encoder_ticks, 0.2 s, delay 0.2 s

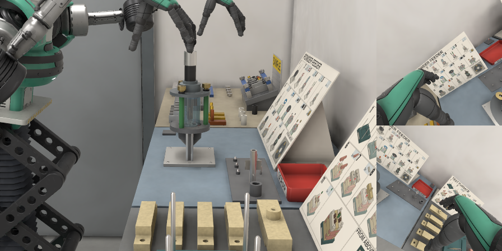R joints 47 72 5 113 75 -102 21, 445 -397 352, 0 0 -100, 100 0 0, 96, tips 15 -12 123, 21 106 124, 4 106 125, -13 107 122, -28 104 102. L joints 98 21 -60 85 54 -99 51, 595 45 342, 0 0 -100, -100 0 0, 96, tips 15 12 123, 21 -106 124, 4 -106 125, -13 -107 122, -28 -104 102. Torso joints 224. Base. Camera 499 -1486 475, 0 97 -26, 100 0 1
2578,2867,2105,3335,2906,883,2285,96,15,-12,123,21,106,124,4,106,125,-13,107,122,-28,104,102,3167,2282,1369,3010,2659,916,2634,96,15,12,123,21,-106,124,4,-106,125,-13,-107,122,-28,-104,102,224,0,0,2048

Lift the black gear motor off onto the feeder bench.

2585,2868,2101,3343,2908,879,2293,96,15,-12,123,21,106,124,4,106,125,-13,107,122,-28,104,102,3164,2291,1373,3022,2662,914,2635,96,15,12,123,21,-106,124,4,-106,125,-13,-107,122,-28,-104,102,224,41,-83,2045
